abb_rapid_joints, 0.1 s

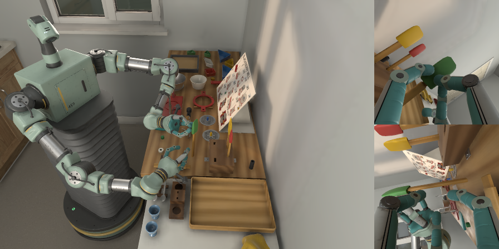R joints 54 9 -40 49 -80 75 -66, 635 69 108, 7 99 -8, -65 -1 -76, 45, tips 0 -30 147, 26 16 147, -27 15 147. L joints 88 30 -128 112 6 -118 -16, 634 146 199, 96 -4 28, -28 0 96, 14, tips 0 3 137, 21 -1 144, -21 2 143. Torso joints 369. Base. Camera 1027 -570 959, -37 64 -67, 87 50 0
T_ROB_R: MoveAbsJ [54.4,9.1,-40.5,49.2,-80.5,75.4,-65.6], vmax, fine, tool0;
T_ROB_R: g_MoveTo 45.1;
T_ROB_R: Set_thumb [0.0,-30.2,146.8];
T_ROB_R: Set_index [26.4,15.5,146.6];
T_ROB_R: Set_middle [-26.8,15.3,147.1];
T_ROB_L: MoveAbsJ [87.8,29.7,-127.6,111.7,5.8,-118.5,-16.2], vmax, fine, tool0;
T_ROB_L: g_MoveTo 13.9;
T_ROB_L: Set_thumb [0.0,3.0,137.3];
T_ROB_L: Set_index [21.0,-1.2,144.0];
T_ROB_L: Set_middle [-20.7,1.5,143.1];
Set_torso [369.1];
Set_base [0.0,0.0,0.0];

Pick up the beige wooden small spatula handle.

T_ROB_R: MoveAbsJ [53.3,8.1,-39.8,50.6,-81.9,70.5,-71.2], vmax, fine, tool0;
T_ROB_R: g_MoveTo 45.3;
T_ROB_R: Set_thumb [0.0,-30.3,146.8];
T_ROB_R: Set_index [26.5,15.7,146.6];
T_ROB_R: Set_middle [-26.8,15.4,147.1];
T_ROB_L: MoveAbsJ [86.2,30.5,-128.1,110.8,1.1,-115.3,-16.7], vmax, fine, tool0;
T_ROB_L: g_MoveTo 0.0;
T_ROB_L: Set_thumb [0.0,3.2,136.6];
T_ROB_L: Set_index [-4.5,2.4,130.4];
T_ROB_L: Set_middle [4.7,2.5,130.2];
Set_torso [371.0];
